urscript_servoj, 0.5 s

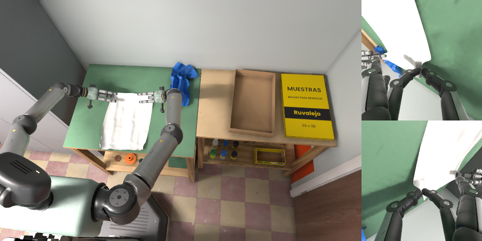R joints 73 26 -98 39 -33 40 8, 753 -160 844, 27 70 -66, -42 70 57, 0, tips 0 -7 146, 23 77 145, 0 7 149, -23 88 140. L joints 69 22 -87 37 -42 32 1, 751 113 839, 27 -71 -65, 43 70 -58, 0, tips 0 8 146, 23 -89 140, 0 -9 149, -23 -78 145. Torso joints 753. Base. Camera 2 -504 2150, 42 10 -90, 10 -99 -6
servoj([1.2686, 0.4577, -1.7104, 0.6766, -0.5793, 0.6943, 0.1444]) # right
rq_move(255) # right
set_thumb([0.000, -0.007, 0.146]) # right
set_index([0.023, 0.077, 0.145]) # right
set_middle([0.000, 0.007, 0.149]) # right
set_ring([-0.023, 0.088, 0.140]) # right
servoj([1.2108, 0.3847, -1.5168, 0.6446, -0.7246, 0.5646, 0.0128]) # left
rq_move(255) # left
set_thumb([0.000, 0.008, 0.146]) # left
set_index([0.023, -0.089, 0.140]) # left
set_middle([0.000, -0.009, 0.149]) # left
set_ring([-0.023, -0.078, 0.145]) # left
set_torso([0.753])
set_base([0.000, 0.000, 0.0000])

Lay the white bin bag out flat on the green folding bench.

servoj([1.2449, 0.3071, -1.7835, 0.3834, -0.4505, 0.8348, 0.1347]) # right
set_thumb([0.000, 0.005, 0.139]) # right
set_index([0.023, 0.078, 0.145]) # right
set_middle([0.000, -0.015, 0.138]) # right
servoj([1.2232, 0.2587, -1.6231, 0.4067, -0.5904, 0.6931, 0.0046]) # left
set_thumb([0.000, -0.007, 0.139]) # left
set_index([0.023, -0.090, 0.140]) # left
set_middle([0.000, 0.015, 0.137]) # left
set_base([0.000, 0.000, -0.0001])
